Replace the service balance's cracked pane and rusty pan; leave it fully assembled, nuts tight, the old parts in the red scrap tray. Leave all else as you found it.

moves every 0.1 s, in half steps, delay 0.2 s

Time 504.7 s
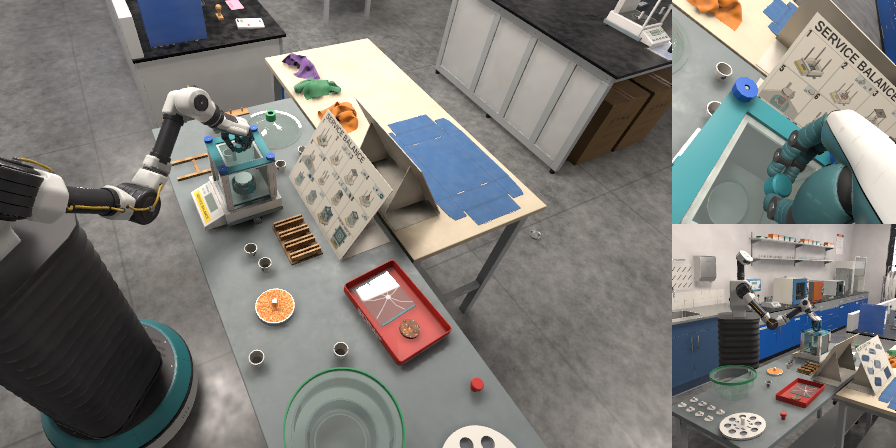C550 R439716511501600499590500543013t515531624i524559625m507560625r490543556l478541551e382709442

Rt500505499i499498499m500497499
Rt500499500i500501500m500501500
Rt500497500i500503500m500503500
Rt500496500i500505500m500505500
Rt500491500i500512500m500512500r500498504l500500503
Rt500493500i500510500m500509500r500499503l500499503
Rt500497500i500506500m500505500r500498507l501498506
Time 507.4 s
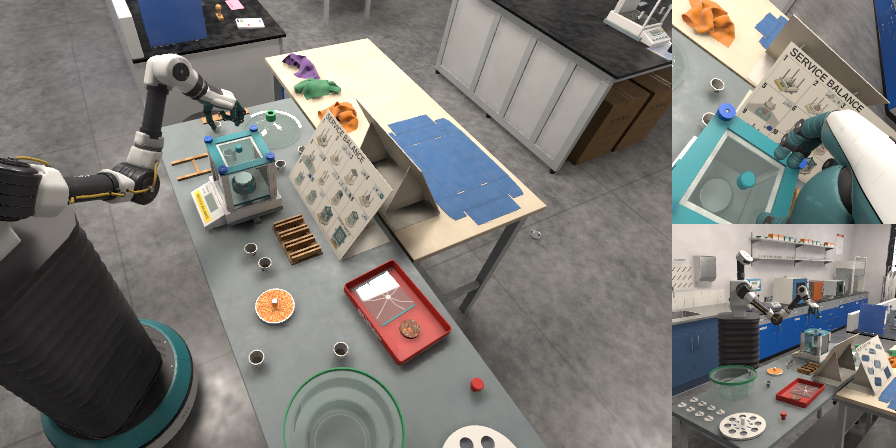C550 R432691508501600499590500543050t515514624i524579625m506579626r490540566l478539559e381700452

hold
hold
hold
hold
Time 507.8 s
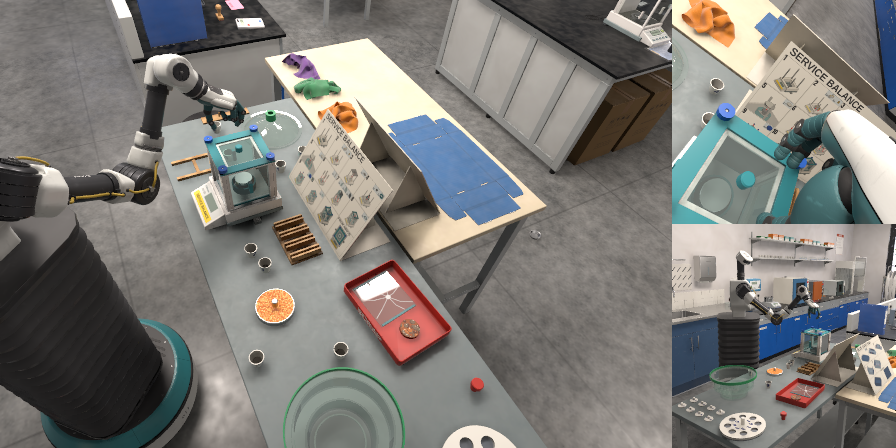C550 R432691508501600499590500543050t515514624i524579625m506579626r490540566l478539559e381700452

hold
hold
hold
hold
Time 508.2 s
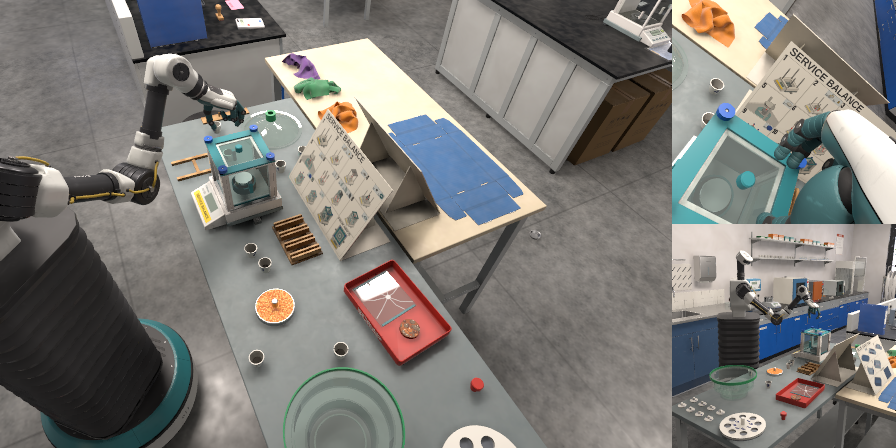C550 R432691508501600499590500543050t515514624i524579625m506579626r490540566l478539559e381700452

done
